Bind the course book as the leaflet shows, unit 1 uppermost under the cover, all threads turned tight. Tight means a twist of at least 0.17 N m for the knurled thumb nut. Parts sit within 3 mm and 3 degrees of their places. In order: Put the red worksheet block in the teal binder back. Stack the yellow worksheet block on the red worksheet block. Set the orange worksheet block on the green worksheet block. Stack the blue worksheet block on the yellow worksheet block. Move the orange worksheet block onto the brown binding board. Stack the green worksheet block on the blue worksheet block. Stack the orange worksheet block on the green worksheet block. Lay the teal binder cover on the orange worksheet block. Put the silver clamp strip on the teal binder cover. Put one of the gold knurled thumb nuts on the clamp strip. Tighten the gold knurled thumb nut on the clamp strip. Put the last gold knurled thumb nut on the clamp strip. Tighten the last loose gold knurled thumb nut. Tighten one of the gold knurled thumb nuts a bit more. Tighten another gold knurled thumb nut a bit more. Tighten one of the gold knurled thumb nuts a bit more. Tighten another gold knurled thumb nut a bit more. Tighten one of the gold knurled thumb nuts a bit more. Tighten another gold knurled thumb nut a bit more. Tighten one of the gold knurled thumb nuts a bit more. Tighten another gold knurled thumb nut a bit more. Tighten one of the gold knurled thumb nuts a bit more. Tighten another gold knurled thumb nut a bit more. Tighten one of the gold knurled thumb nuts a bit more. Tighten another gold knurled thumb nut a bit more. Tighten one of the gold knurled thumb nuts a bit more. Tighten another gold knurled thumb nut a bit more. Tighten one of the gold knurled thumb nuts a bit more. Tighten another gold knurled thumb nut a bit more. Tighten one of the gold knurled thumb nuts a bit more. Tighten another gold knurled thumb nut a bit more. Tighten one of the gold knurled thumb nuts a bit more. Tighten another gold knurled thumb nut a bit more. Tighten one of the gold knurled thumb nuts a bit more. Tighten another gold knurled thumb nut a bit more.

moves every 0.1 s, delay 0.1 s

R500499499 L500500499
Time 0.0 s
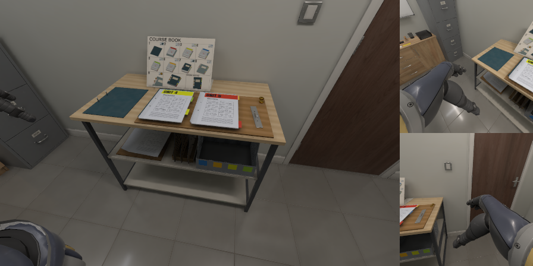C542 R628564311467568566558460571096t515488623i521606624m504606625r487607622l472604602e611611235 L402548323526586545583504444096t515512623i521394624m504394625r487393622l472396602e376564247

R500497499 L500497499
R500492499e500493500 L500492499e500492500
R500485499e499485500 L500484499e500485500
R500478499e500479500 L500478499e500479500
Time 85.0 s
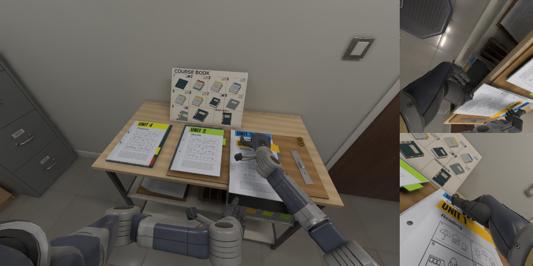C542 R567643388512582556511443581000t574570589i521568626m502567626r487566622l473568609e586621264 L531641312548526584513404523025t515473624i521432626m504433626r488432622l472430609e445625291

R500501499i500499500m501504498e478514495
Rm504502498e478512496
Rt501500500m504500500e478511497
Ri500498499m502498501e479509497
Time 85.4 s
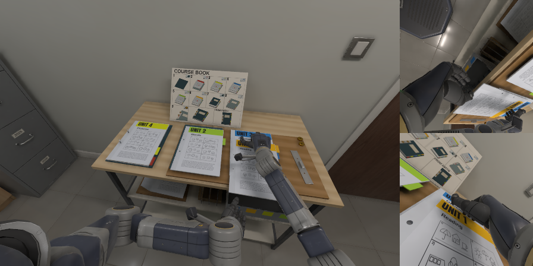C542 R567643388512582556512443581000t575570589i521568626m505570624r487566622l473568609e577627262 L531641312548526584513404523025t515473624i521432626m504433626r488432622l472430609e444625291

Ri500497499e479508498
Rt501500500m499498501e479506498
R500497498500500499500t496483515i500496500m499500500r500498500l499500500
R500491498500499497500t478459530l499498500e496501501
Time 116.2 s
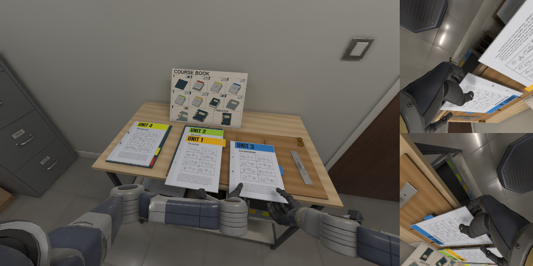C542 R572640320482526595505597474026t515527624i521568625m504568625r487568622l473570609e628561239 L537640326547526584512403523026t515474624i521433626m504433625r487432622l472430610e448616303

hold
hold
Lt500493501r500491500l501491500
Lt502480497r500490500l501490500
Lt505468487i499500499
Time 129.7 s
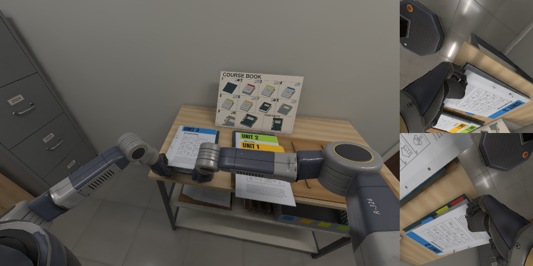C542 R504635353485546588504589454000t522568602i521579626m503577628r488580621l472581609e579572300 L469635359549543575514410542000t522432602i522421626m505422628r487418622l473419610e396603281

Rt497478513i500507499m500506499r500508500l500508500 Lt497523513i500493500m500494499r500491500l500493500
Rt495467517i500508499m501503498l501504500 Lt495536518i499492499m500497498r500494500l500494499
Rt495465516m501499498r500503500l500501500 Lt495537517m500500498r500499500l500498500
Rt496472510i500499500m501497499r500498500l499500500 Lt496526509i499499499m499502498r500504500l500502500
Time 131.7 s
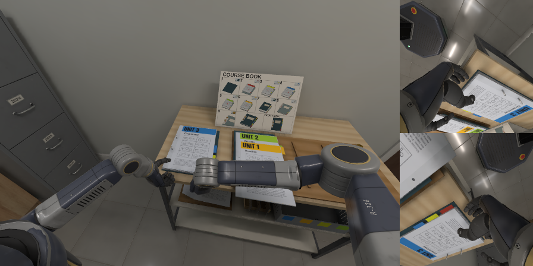C542 R502639340485546588504589454046t515516625i521578625m504577625r488578621l472580609e578574300 L467637346549543575514410542046t515484624i521423625m504422625r488422622l472419609e392607267

R494499466 L495499466e484484477
R495499468 L495500469500500500500e481476481
R496500472 L496500473e483476485
R498500481 L498499481e489483490
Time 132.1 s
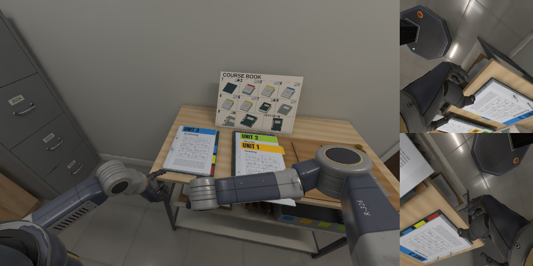C542 R499639326485545588504589455046t515516625i521578625m504577625r488578621l472580609e576576301 L465638333549543576514410542046t515484624i521423625m504422625r488422622l472419609e385598258

L500499491e496492497
hold
hold
hold
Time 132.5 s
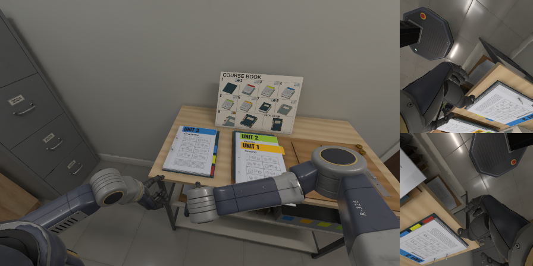C542 R499639323485545588504589455046t515516625i521578625m504577625r488578621l472580609e575576301 L464638329549543576513410542046t515484624i521423625m504422625r488422622l472419609e384597257

hold
B500499500
B500493503
B500486505
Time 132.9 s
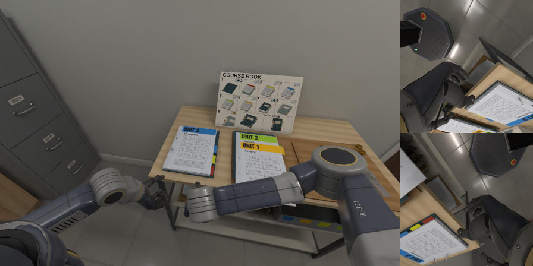C542 R499639323485546588504589454046t515516625i521578625m504577625r488578621l472580609e576576301 L465638329549543575513410542046t515484624i521423625m504422625r488422622l472419609e385597257

B500485505
R503499498
hold
hold
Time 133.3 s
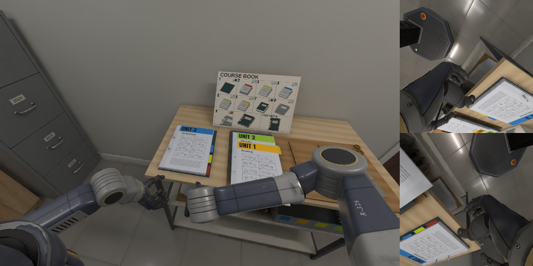C542 R498639323485545588503589455046t515516625i521578625m504577625r488578621l472580609e573576301 L464637329549543576514410542046t515484624i521423625m504422625r488422622l472419609e383597258

hold
hold
hold
hold
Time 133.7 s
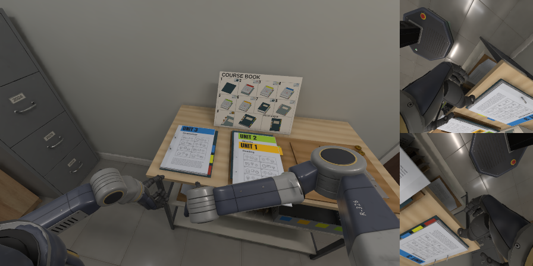C542 R499639323485546588504589454046t515516625i521578625m504577625r488578621l472580609e575576301 L464638329549543576514410542046t515484624i521423625m504422625r488422622l472419609e384597257

hold
hold
hold
R510500496501500500500t500505500i500494500m500494500r500494500l500495500 L509500497501500500500t500495500i500505500m500506500r500506500l500505500e500497510
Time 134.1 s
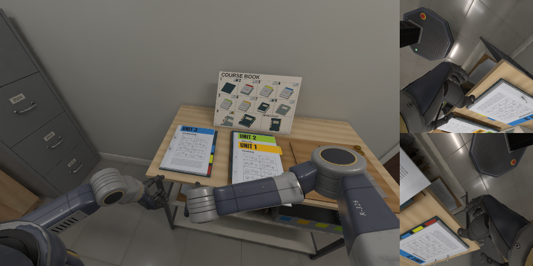C542 R499639323485546588504589454046t515516625i521578625m504577625r488578621l472580609e575576301 L464638329549543576514410542046t515484624i521423625m504422625r488422622l472419609e384597257

R522500493502500500500i500490500m500490500r500490500l500490500 L520500494502500500500t500499500i500501500m500502500l500507500e502497521
R536500490503500500500t500506500i500495500m500495500r500495500l500494500 L533501490503500500500t500490499i500505500m500503500r499505500l500506500
R545501488504500500500t500505500i500495500m500495500r500495500l500495500 L542501488504500500500t500498500i500503500m500504500r499503500l500502500
R549501486504500500500t500505500 L546502486504500500500t500497500i500504500m500505500r500504500l500505500
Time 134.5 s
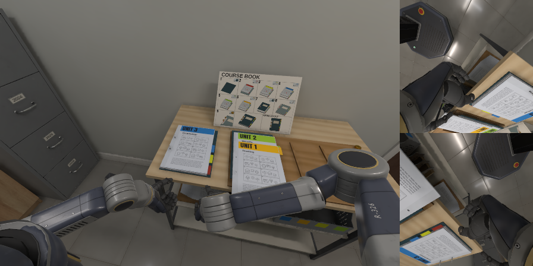C542 R513639319485542590504591458032t515523625i521570625m504570625r488570622l472572609e588575296 L477638326550540577514409538035t515477624i521428625m504427625r487428622l472426609e389601268

R550501486504500500500t500503499i500498500m500499500 L547502486504500500500t500498501i500504500m500505500r500504500e537534532
R550502486504500500500t501511497i500494499m500497499 L547502486504500500500t500497500i500504500m500504500e544535529
R550502486504500499500t500501500i500499500m500499500 L547502486504500500500i500501500m500502500e548532526
R549501486504500499500i500501500 L547502487504500500500t501484496i500508498m500505498e550529521
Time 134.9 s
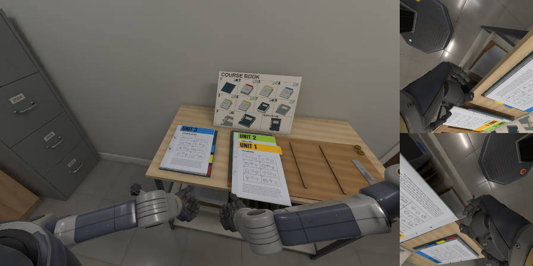C542 R534640313485536592504593464020t516530623i521565625m504566625r488568621l472570609e608571281 L497639320550535579514407533028t515475624i521432625m504432625r487432622l472430609e407615281

R549501486504500500500 L546502487504500500500t500499500i500501500m500501500e552526515
R549501486504500500500m500501500 L546502486504500500500t500495499i500503500m500502500e553523510
R549501486504500499500 L546502486504500500500t499507502i500497501m500498501e552519507
R548501486504500499500 L546502486505500499500e551517499
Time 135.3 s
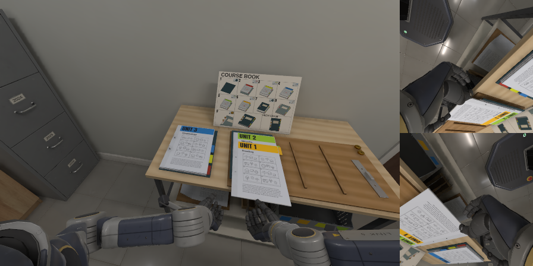C542 R556640308485531594505595470026t515527625i521567625m504567625r488568621l472570609e624561257 L517640315549531582514405528020t515469623i521435625m504434625r487432622l472430609e430625286

R546502487504500500500 L543502486504500499500e547512498
R537501489 L534501488503501500500e536504503
R526500492502500500500 L523500492503501500500
R512500496 L511500497
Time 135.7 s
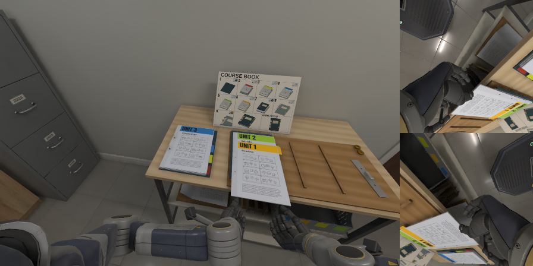C541 R571641304484527595504596474026t515527625i521568625m504568625r488568621l472570609e627554238 L531641311549527583514404523025t515474625i521433625m504433625r487432622l472430609e444629287

R503500499 L503500499
hold
hold
R499499499
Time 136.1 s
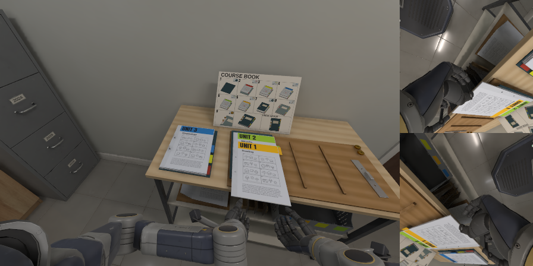C542 R573641303484526595504597474026t515527625i521568625m504568625r488568621l472570609e628553233 L533641311549526583514403522025t515474625i521433625m504433625r487432622l472430609e447628287

hold
R498499499 L498499500
R497499499 L497500500
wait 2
L499499499
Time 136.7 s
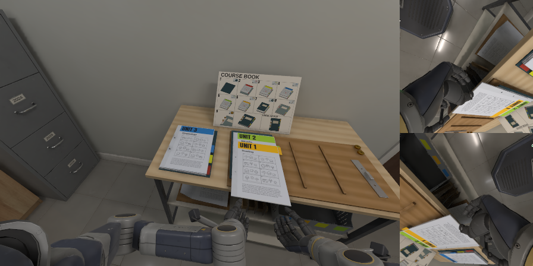C542 R573641303484526595505597474026t515527625i521568625m504568625r488568621l472570609e628553233 L533641311549526583514403522025t515474625i521433625m504433625r487432622l472430609e446628287

hold
R498500505 L502499504
R497500514 L506500511
R497500520 L509501518
R499500523 L508500522
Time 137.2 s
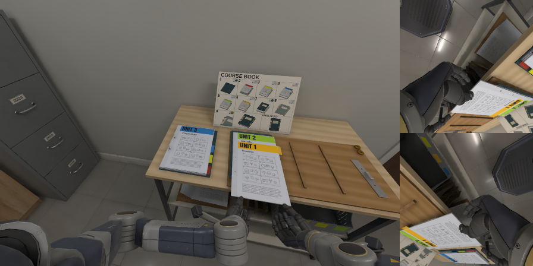C542 R572641308484526595504597474026t515527625i521568625m504568625r488568621l472570609e627553240 L536641316549526583514403522025t515474625i521433625m504433625r487432622l472430609e448627290

R500499523 L506499521
R501498520 L504499519500501499500
R502496515 L502497515
R501494509 L501494510
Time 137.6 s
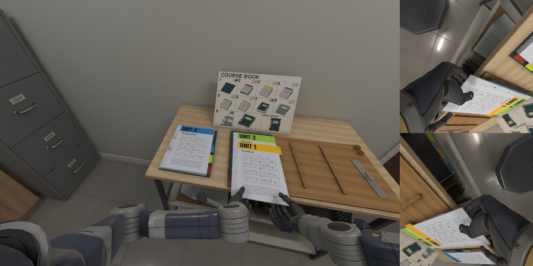C542 R573641317484526595505597474026t515527625i521568625m504568625r488568621l472570609e625550248 L538641324550526583513403522026t515474625i521433625m504433625r487432622l472430609e448625293

R500493504 L500492504
R500492501 L499492501
R499494500 L499493499
hold
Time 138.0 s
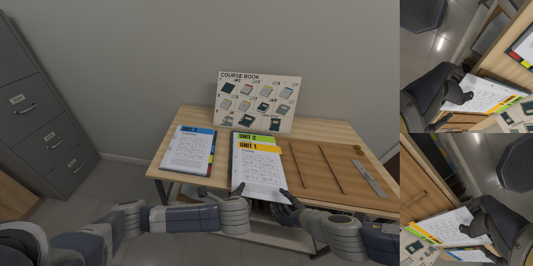C542 R573638319484526595504597474026t515527625i521568625m504568625r488568622l472570609e624546249 L538638325550526583513403522026t515474625i521432625m504433625r487432622l472430609e449623295

R499499499
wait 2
Lt502481498i500499500r500490500l500489500
Lt505471490r501490500
Lt506467484i500501500m500499500r500490500
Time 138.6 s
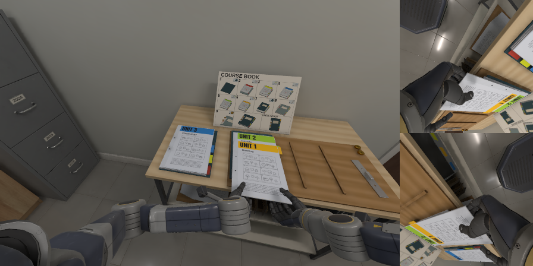C542 R573638319484526595505597474026t515527625i521568625m504568625r488568622l472570609e624546249 L538638325550526583513403522023t515470624i521432625m504432626r487430622l472428610e449623295

Lt507469480m500501499r500497500
Lt506474476m501502499r499500500
Lt506476474i499505499m501505498
Lt505478473i499512498m501511497
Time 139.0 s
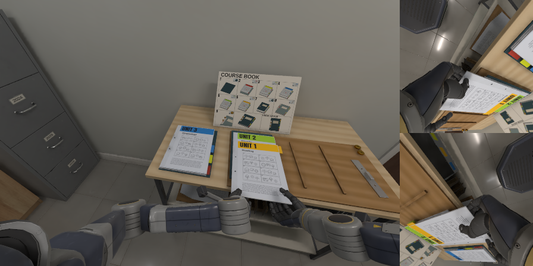C542 R573638318484526595505597474026t515527625i521568625m504568625r488568622l472570609e624546249 L538638325550526583513403522000t522436608i522426626m504427626r487422622l472420609e449623295

Lt504480472i499515498m500513497r500501500
Lt504480474
Lt503481475i499516497
Rr500498500 Lt503482477m501514496
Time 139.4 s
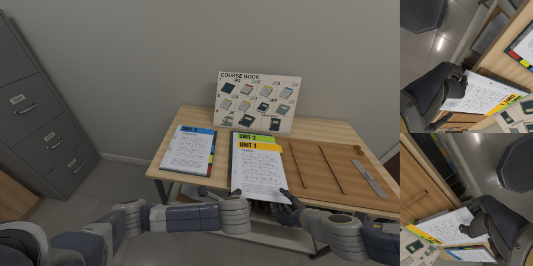C542 R573638319484526595505597474026t515527625i521568625m504568625r488569622l472570609e624546249 L538637325550526583513403522000t522433605i521424627m504425627r487423622l472420609e450623295

hold
Rt501508500r500508500l500509500
Rt503525494r501509499l500510500 L499500499
Rt506534485m500501500r501509499
Rt506532482m500499500r500506500
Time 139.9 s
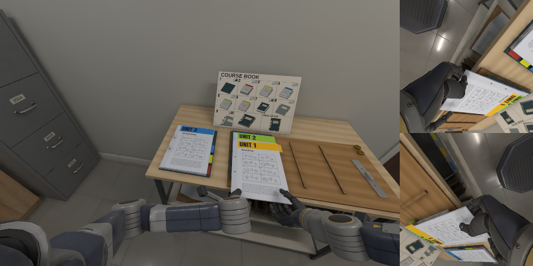C542 R573638319484526595505597474011t517542622i521568625m504568625r488576621l472579610e624546249 L538638325550526583514403522000t522433605i521424626m504425627r487423622l472420609e449623295

Rt507528477i500499500m500497500r499502500
Rt506525475i500496500m500494500r499499500
Rt505523473i500491499m500489498
R499499499500501500500t505521472i499487498m500486496
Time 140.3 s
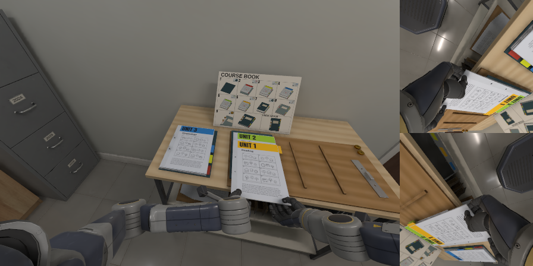C542 R573638319484526595505597474000t522564608i521574626m504574627r488579621l472580609e624546249 L538638325550526583514404522000t522433604i521424626m505425627r487422622l472420609e450623295

Rt504520473
Rt504519475r501499501
Rt504518476
hold
hold
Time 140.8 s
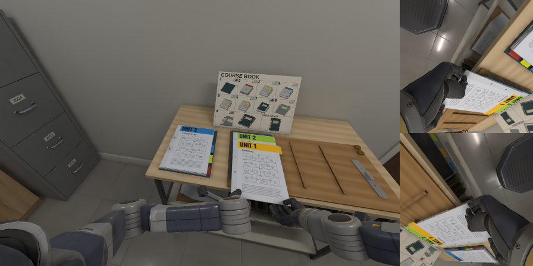C542 R573638318485527595505596474000t522567605i521576627m503575628r488578622l472580609e624546249 L538638325550526583514404522000t522433604i521424626m505424627r487422622l472420609e450623295

Re503507494
Re508517484
Re510525477
Re509529475 Lr501503500
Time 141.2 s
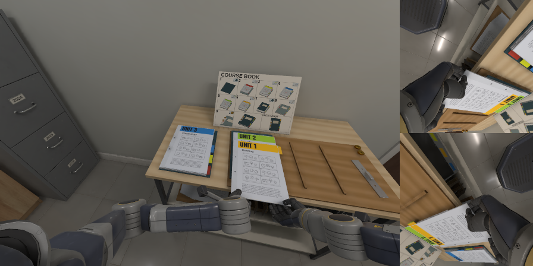C542 R573638318485527595505596474000t522567604i521576627m503575628r488578622l472580609e625549246 L538638325550526583514404522000t522433604i521424626m505424627r487421622l472420609e450623295

Re507532474 Lr501505500
Re505533474 Lr501506499
Re503533474 Lr501506499
R499498499e500533475 Lr500507498
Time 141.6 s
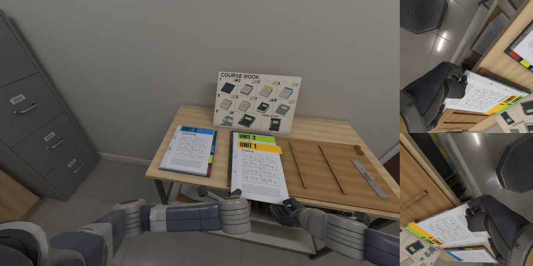C542 R573638319485527595505596474000t522567605i521576627m503575628r488578622l472580609e629565233 L538638325550526583514404522000t522433604i521424626m505424627r488422622l472420609e450623295

R499495499e499517486 L499495500
R499490499e500501494 L499489500
R498483500 L499483499
R498479499 L499479499500500499500
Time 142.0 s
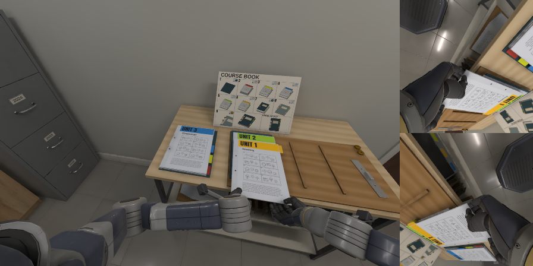C542 R573634319485527595505596474000t522567604i521576627m503575628r488578622l472580609e628567229 L538634325550526583514404522000t522433604i521424626m505424627r487423622l472420609e451622297

R498482499 L499481500
R499487499 L499487499
R499493499 L499493499
hold
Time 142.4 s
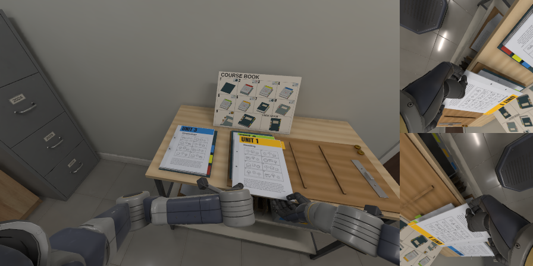C542 R573628318485527595505596474000t522567604i521576627m503575628r488578622l472580609e629561229 L538628325550527582514404523000t522433604i521424626m505425627r487423622l472420609e453620299

L499498500
hold
hold
hold
L499499499500500498500 B500497500
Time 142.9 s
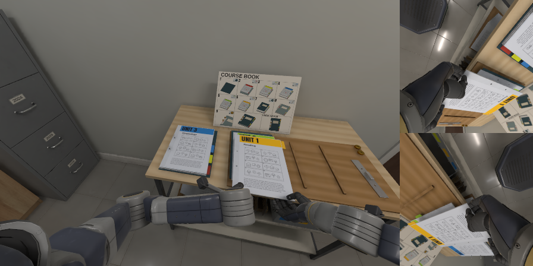C542 R573628318485527595505596474000t522567604i521576627m503575628r488578622l472580609e629561229 L538628325550527582514404523000t522433604i521424626m505424627r487423622l472420609e453620299

B500489500
B500478500
B500466500
B500456500
